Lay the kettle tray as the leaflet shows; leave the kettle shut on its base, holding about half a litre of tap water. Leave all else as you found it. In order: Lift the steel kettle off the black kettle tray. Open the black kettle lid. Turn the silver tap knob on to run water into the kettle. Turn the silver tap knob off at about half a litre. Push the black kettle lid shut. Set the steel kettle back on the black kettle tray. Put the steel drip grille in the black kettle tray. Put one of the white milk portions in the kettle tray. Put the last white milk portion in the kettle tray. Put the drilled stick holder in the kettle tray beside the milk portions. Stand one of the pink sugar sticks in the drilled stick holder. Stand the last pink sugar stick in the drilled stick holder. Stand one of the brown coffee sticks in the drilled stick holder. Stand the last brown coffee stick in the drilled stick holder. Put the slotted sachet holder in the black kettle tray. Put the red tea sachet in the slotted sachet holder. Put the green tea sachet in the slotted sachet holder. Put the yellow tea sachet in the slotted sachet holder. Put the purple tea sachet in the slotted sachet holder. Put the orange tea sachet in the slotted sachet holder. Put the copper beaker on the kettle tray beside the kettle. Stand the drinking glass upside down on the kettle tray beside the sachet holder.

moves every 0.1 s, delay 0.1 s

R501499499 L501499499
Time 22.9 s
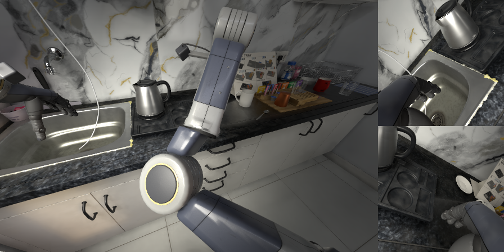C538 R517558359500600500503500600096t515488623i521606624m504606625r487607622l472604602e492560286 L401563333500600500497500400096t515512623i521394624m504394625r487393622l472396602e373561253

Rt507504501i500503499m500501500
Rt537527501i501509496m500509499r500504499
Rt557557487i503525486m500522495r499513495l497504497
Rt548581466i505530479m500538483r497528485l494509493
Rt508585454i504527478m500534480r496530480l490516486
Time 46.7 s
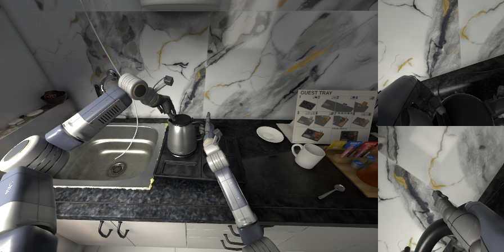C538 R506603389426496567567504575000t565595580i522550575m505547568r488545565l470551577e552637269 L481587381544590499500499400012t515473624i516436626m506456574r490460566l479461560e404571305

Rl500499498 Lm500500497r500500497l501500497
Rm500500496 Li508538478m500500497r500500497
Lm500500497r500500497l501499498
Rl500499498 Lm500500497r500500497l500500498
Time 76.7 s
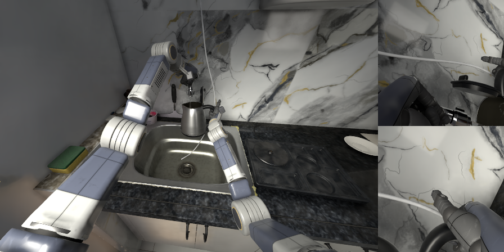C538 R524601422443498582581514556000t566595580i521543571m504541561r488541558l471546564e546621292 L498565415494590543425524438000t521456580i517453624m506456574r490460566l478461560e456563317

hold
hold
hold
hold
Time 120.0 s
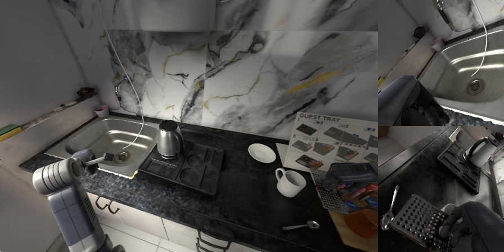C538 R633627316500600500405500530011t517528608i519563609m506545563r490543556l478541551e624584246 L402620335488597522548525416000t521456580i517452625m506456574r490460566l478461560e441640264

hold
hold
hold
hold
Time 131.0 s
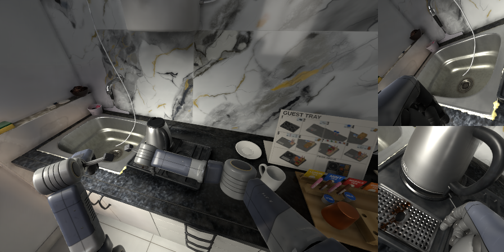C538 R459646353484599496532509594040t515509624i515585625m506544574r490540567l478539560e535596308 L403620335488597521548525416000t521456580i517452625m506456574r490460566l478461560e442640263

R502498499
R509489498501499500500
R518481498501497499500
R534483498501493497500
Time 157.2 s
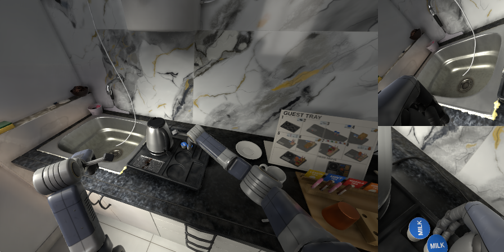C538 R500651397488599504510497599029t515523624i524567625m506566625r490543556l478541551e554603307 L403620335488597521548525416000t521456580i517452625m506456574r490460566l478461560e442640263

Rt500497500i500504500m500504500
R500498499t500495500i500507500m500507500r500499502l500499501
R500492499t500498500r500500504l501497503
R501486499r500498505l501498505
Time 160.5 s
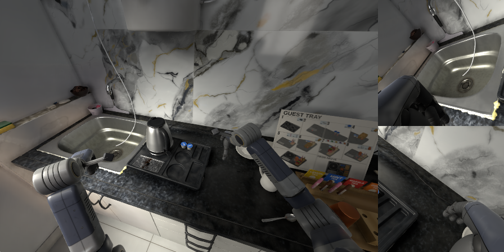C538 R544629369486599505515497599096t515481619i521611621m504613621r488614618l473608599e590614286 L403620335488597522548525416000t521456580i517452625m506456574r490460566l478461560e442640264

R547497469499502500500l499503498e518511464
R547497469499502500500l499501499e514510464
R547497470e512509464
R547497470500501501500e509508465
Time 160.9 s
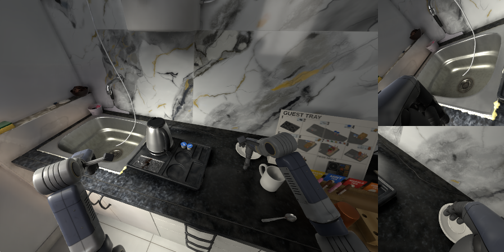C538 R565628356486599505517497598096t515481619i521612620m504613621r488614618l472611598e598619270 L403620335488597522548525416000t521456580i517452625m506456574r490460566l478461560e442640263

R547497470499502501500e507507467
R546497470e505505469
R546496470500501500500e504503470
R547497470500502501500e503502472
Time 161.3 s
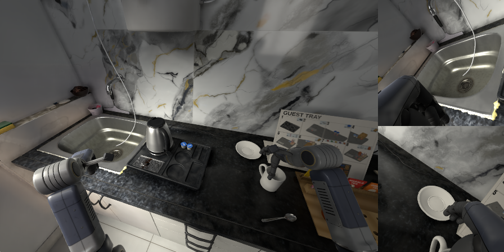C538 R586627343484599505519498598096t515481619i521612620m504613621r488614618l471611598e601623255 L403620335488597522548525416000t521456580i517452625m506456574r490460566l478461560e442640264

R547497470
R547497470499502500500
R546497470499502500500
R546496470
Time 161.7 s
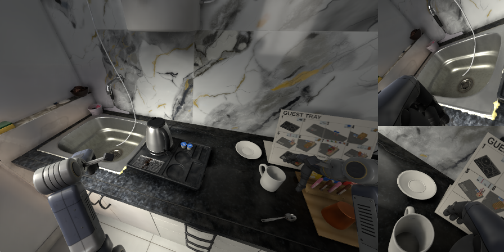C538 R607626331484599505522499598096t515481619i521612620m504613621r488614618l471611598e601624243 L403620335488597522548525416000t521456580i517452625m506456574r490460566l478461560e442640264

R547496470500501501500e507493481
R547497469500502501500e508491482
R546497469
R546497470499502500500
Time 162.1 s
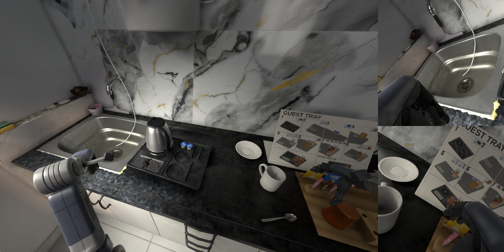C538 R627625318482598506524499597096t515481619i521612620m504613621r488614618l471611598e604621235 L403620335488597522548525416000t521456580i517452625m506456574r490460566l478461560e442640264

R546496470
R546496470500502501500
R546497470e512483490
R546498470500501500500e513481491
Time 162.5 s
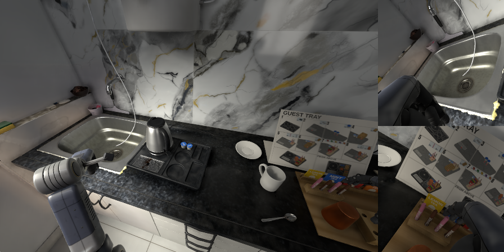C538 R648623305481598506526500596096t515481619i521612620m504613621r488614618l471611598e608616230 L402620336488597522548525416000t521456580i517452625m506456574r490460566l478461560e442640264

R544502471500502500500e512482494
R533519478e503497502
R521536485e494511507
R509540493
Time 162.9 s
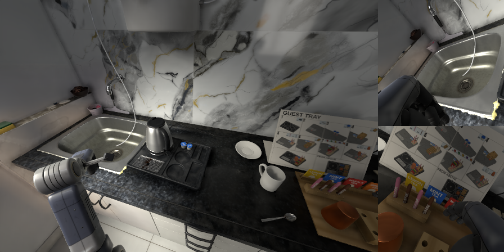C538 R665629295480598506528499596096t515481619i521612620m504613621r488614618l471611598e612610229 L402620336488597522548525416000t521456580i517452625m506456574r490460566l478461560e442640264

R501532498
R498517499
hold
R499499499
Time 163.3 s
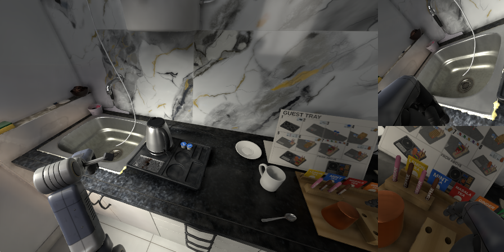C538 R666640293481598506528500596096t515481619i521612620m504613621r488614618l471611598e608615230 L402620336488597521548525416000t521456580i517452625m506456574r490460566l478461560e442640264

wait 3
R498499499
R497499499
hold
hold
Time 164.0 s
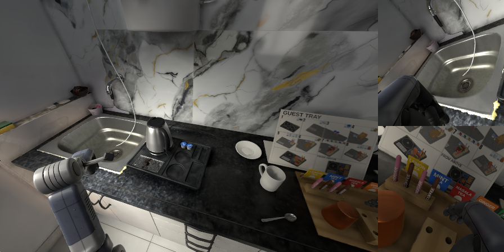C538 R666640294481598506528500596096t515481619i521612620m504613621r488614618l471611598e608616230 L402620336488597522548525416000t521456580i517452625m506456574r490460566l478461560e442640264

hold
R500504499499502500500
R500509499e496505505
R499511500500502500500e494508507
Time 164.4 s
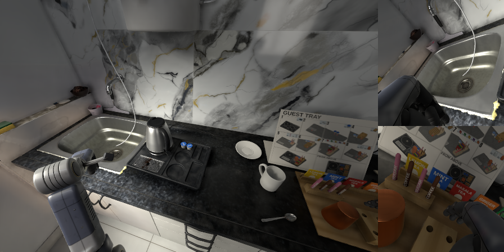C538 R666642293481598505530501596096t515481619i521612620m504613621r488614618l471611598e608616230 L402620336488597522548525416000t521456580i517452625m506456574r490460566l478461560e442640264

R499512500e495507506
R499510499e497504504
R499506499
R499503499
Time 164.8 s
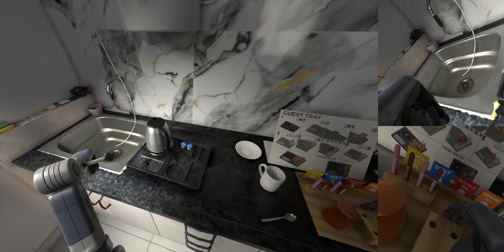C538 R666647294481598506531501595096t515481619i521612620m504613621r488614618l471611598e605619232 L402620336488597522548525416000t521456580i517452625m506456574r490460566l478461560e442640264

hold
hold
hold
Rt500505503i500496502m500495503r500496503l500495504
hold
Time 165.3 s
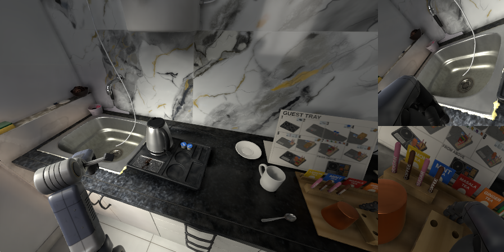C538 R666648294481598506531500595096t515481619i521612620m504613622r488613618l471611598e605619232 L402620336488597521548525416000t521456580i517452625m506456574r490460566l478461560e442640264

Rt500506503i500497502m500495503r500495503
Rt500507503i500498502m500494502r500494502l501495503
Rt500506502i500497502m500494501r500494501l501495503
Rt500501500i500494502m500499500r500495500
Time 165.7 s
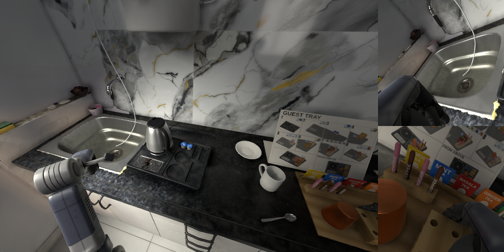C538 R666648294481598506531500595096t515487623i521609623m504607625r488607621l472604603e605619232 L402620336488597522548525416000t521456580i517452625m506456574r490460566l478461560e442640264

Rt500506501i500496501m500499500r500499500
Rt500517504i500494502m500497501r500498501
Rt500528505i500490503m500493501r500496501
Rt500528504i500487503m500492501
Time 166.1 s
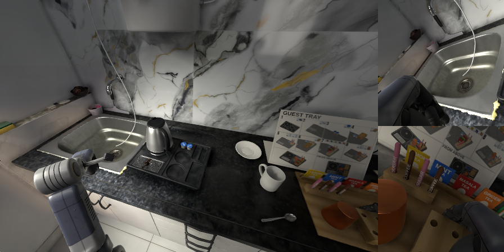C538 R666648294481598506531500595096t515489623i521607623m504606625r488606621l472601604e605619232 L402620336488597522548525416000t521456580i517452625m506456574r490460566l478461560e442640264

R499493499t500529504i500483505m500488501l500498501
R499482499
R499467499r500494502
R499453499i499486504
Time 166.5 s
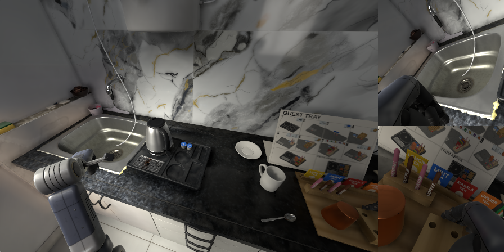C538 R666643294481598506531501595096t516491624i522602625m503606625r487606621l472599605e606618232 L402620336488597521548525416000t521456580i517452625m506456574r490460566l478461560e442640264

R495446502t498526503i499499500m502485501r501491502
R487447507e513484501
R474460514t496525503i499504499m502483501e506493502
R462477522e497505505
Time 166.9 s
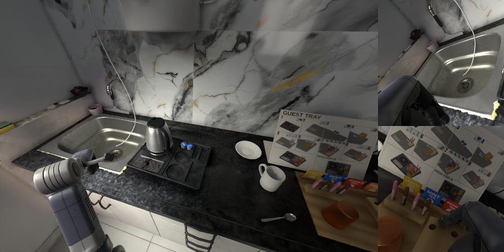C538 R662621296481598506531500595092t517494625i521593628m503607625r487607621l472599605e611612233 L402620336488597522548525416000t521456580i517452625m506456574r490460566l478461560e442640264

R454491527
R452497529
R452500528t496525503m503483501r502490502
R452500528
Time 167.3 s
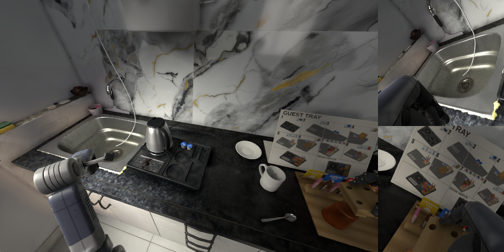C538 R643618308481598506531500595093t516493625i521596627m503607625r487607621l472599605e608616236 L402620336488597521548525416000t521456580i517452625m506456574r490460566l478461560e442640264

R452500528e491511512
R451500528t495525503e492509512
R451500528e492508514
R452500528e493506517
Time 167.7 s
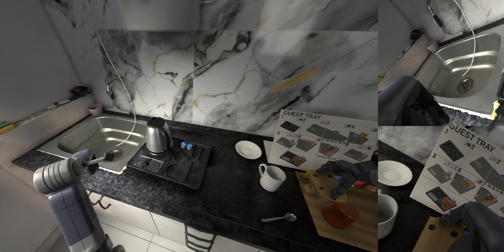C538 R622618320481598506531500595093t515493625i521596627m504607625r488607621l472599605e604621241 L403620335488597521548525416000t521456580i517452625m506456574r490460566l478461560e442640264

R452501528e494504519
R452501528500501500500t503517500i500492501m499496500r499498500l500498501e495503520
R452501528t504509498i500490501m499500499r499500499l500497501e495501522
R457501525t503478497i501506498m499496499r499499499l500498501e496499522
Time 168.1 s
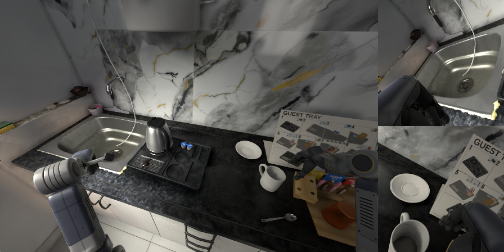C538 R601619333481598506532501595055t513521627i520589628m505592626r488598623l472598606e601623249 L403620335488597522548525416000t521456580i517452625m506456574r490460566l478461560e442640264

R475500514t501478497r500497499
Rt500485498i501513497m500495500r500496500l500494503
Rm500495500r500495500l500498501
Rt500503500i500505498m500495500r500495500l500497501
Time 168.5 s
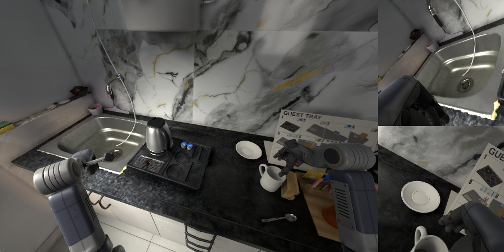C538 R592619338482598506532501595073t515502625i521594627m504587625r488594622l472593608e600623255 L403620335488597521548525416000t521456580i517452625m506456574r490460566l478461560e442640263

R500500499t500504500i500506498m500495500r500495500l500497501
Ri500509498m500495500r500495500l500496501
R499499499t500503500m500495500r500495500l500492501
Rt500503500i500507498m500495500r500495500
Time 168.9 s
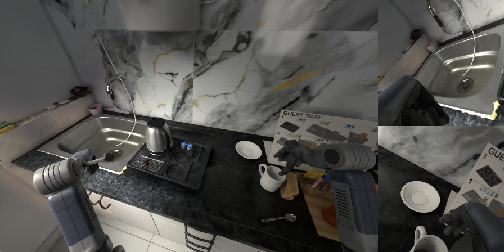C538 R592619339481598506532500595069t515506625i521599626m504580625r488588622l472589609e600623255 L403620335488597521548525416000t521456580i517452625m506456574r490460566l478461560e442640264

Rt500503500m500495500r500495500l500495500
Rt500503500m500495500r500495500l500495500
Rt500503500m500495500r500495500l500495500
Rt500503500m500495500r500495500l500495500
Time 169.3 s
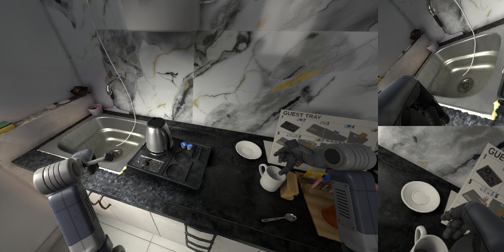C538 R592619338481598506532500595064t515509625i521603625m504574625r488581622l472581609e600623255 L403620335488597522548525416000t521456580i517452625m506456574r490460566l478461560e442640264

Rt500504500m500495500r500495500l500495500
Rm500495500r500495500l500495500
Rt500504500m500495500r500495500l500495500
Rt500504500m500495500r500495500l500495500
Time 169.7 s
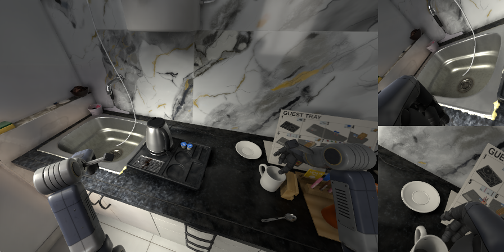C538 R592619338481598506532500595057t515513625i521603625m504567625r488575622l472574609e600623255 L403620335488597522548525416000t521456580i517452625m506456574r490460566l478461560e442640264

Rt500504500m500495500r500495500l500495500
Rt500504500m500495500r500495500l500495500
Rt500505500m500495500r500495500l500495500
Rt500505500m500495500r500495500l500495500
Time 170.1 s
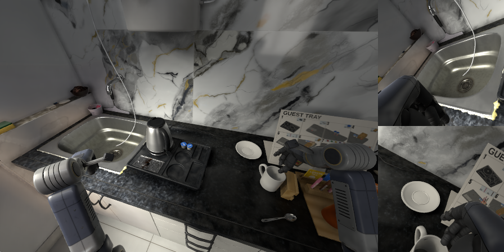C538 R592619338481598506532500595049t515518625i521603625m504561625r488568622l472568609e600623255 L403620335488597522548525416000t521456580i517452625m506456574r490460566l478461560e442640264

Rt500505500m500495500r500495500l500495500
Rt500505500m500495500r500495500l500495500
Rt500505500m500495500r500495500l500495500
Rt500505500m500495500r500495500l501495500
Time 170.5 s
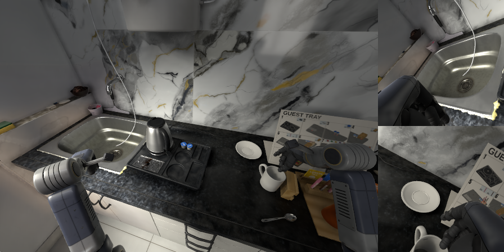C538 R592619338481598506532500595040t515524625i521603625m504555625r488562622l472561609e600623255 L403620335488597522548525416000t521456580i517452625m506456574r490460566l478461560e442640264

Rt500505500r500495500l501495500
Rt500505500r500495500l500495500
Rt500505500r500495500l500496500
Rt500505500r500495500l500497500
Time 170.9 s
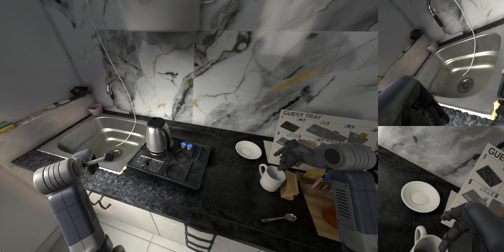C538 R592619338481598506532500595032t516530625i521603625m504550625r488556622l472555609e600623255 L403620335488597522548525416000t521456580i517452625m506456574r490460566l478461560e442640264

Rt499505500
Rt499505500r500498500
Rt500506500
Rt500506500
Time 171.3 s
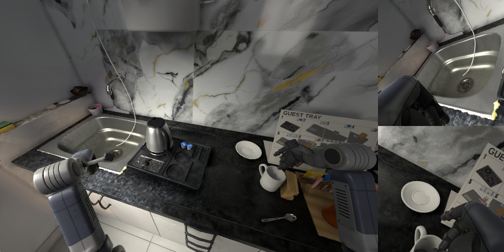C538 R592619338481598506532500595025t515536625i521603625m504550625r488551622l472553609e600623255 L403620335488597522548525416000t521456580i517452625m506456574r490460566l478461560e442640264

Rt500506500
Rt501509497i500495502m500498499r500519500l500519500
Rt500502499i500499500m500500499r499514500l499515500
Ri500496500m499500500r500495499l501496499
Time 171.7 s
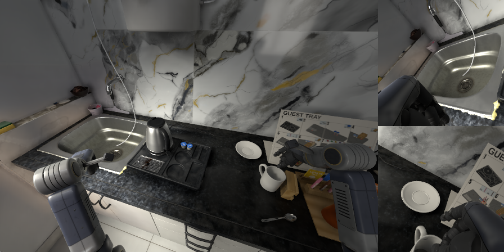C538 R592619338481598506532500595016t516544624i521601626m504550625r488561622l472563610e600623255 L403620335488597522548525416000t521456580i517452625m506456574r490460566l478461560e442640264

Ri500497500r500494500l501493499
Ri500496500r500493499l501493500
Ri500496500r500495500l500495500
Rm501500500l500495500
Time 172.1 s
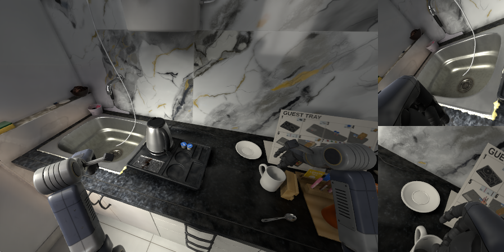C538 R592619338481598506532500595016t515543624i521596626m503551626r487556622l472557609e600623255 L403620335488597522548525416000t521456580i517452625m506456574r490460566l478461560e442640264

Ri500496500
Rt500499501i500496500
hold
Rt500499500i500496500
hold
Ri500496500
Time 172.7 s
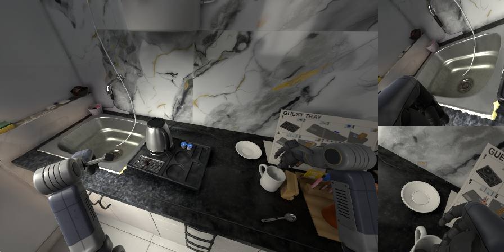C538 R592619338481598506532500595013t515542625i521590626m504551626r487551622l472553609e600623255 L403620335488597522548525416000t521456580i517452625m506456574r490460566l478461560e442640264

Ri500496500
hold
Ri500496500
Ri500496500
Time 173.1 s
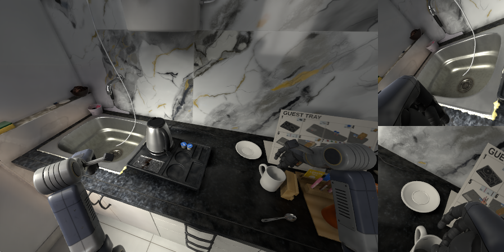C538 R592619338481598506532500595011t516542624i521585626m504551626r487551622l472553609e600623255 L403620335488597522548525416000t521456580i517452625m506456574r490460566l478461560e442640264

Ri500496500
Ri501496500
Ri501495500
Ri500495500
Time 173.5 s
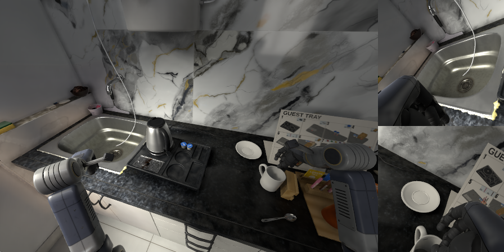C538 R592619338481598506532500595009t516542624i521579626m504551626r487551622l472553609e600623255 L403620335488597522548525416000t521456580i517452625m506456574r490460566l478461560e442640264

Ri500494500
Ri500494500
Ri500494500
R501499499500500499500t499488500i500491500m500513500r500511500l500510500
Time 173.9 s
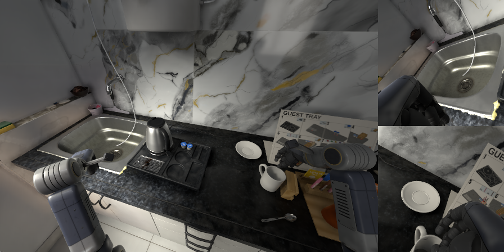C538 R592619338481598506532500595005t516542624i521572626m504551626r487551622l472553609e600623255 L403620335488597522548525416000t521456580i517452625m506456574r490460566l478461560e442640264

R504500499499501497500t499480500i500501500m500518500r500521500l500520500
R507501498498502495500t500474500i500512500m500526500r500525500l499523501
R507502498498502494500t500473500i500522500m500524500r500525500l498526500
R507503498498502494500t500473500i500525500m500525500r500526500l500525496
